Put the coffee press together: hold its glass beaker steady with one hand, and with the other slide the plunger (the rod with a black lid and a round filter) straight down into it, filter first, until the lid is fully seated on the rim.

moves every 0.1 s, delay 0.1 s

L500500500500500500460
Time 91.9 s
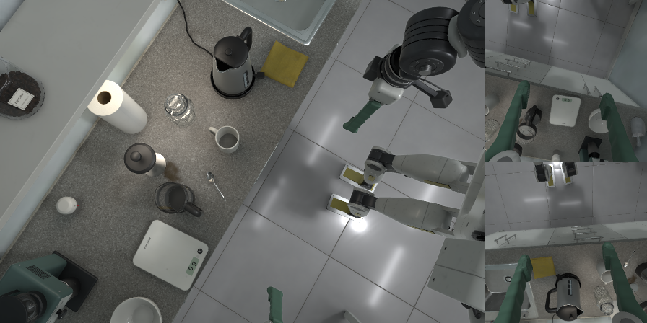C582 R569669310500600500456500410124e617580366 L509670189500600500456500410124e574580155

L496501506501505501460
L489503514502514504460
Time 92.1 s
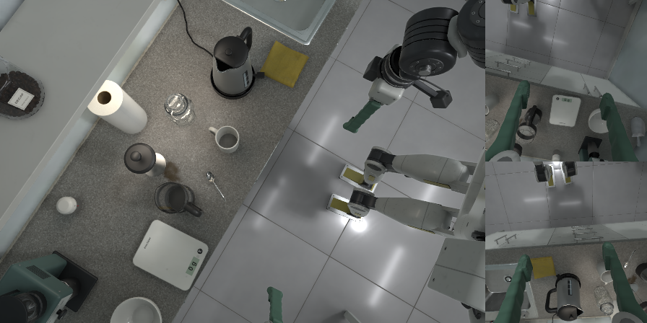C582 R569669310500600500456500410124e617580366 L508670190499600500453500412123e574580156

L481504524502523506500
L474505532503531509460
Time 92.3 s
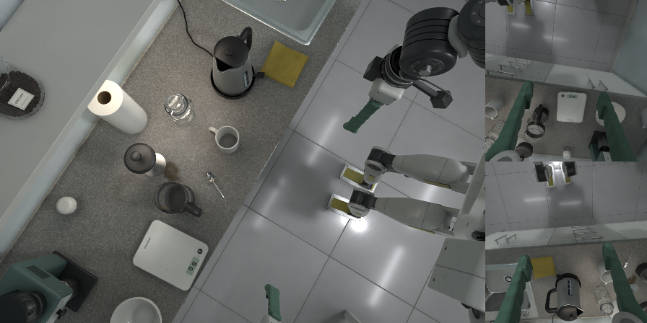C582 R569669310500600500456500410124e617580366 L505671195495600502439499421100e572581157

L471507537503535511471
L470507538502535512500
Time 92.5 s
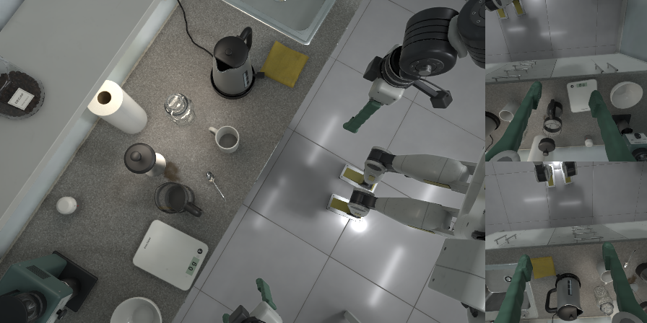C582 R569669310500600500456500410124e617580366 L498672203489599506420495440071e570581159

L470507537501535513500
L470507537500535514500
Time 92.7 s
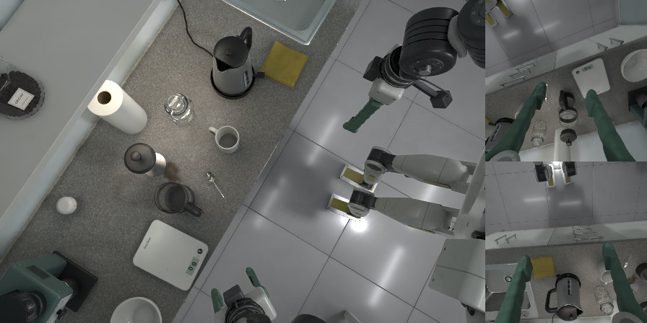C582 R569669310500600500456500410124e617580366 L493674209484598510410490457071e568581160

L470507537499535515500
L470507537497535516500e485507508
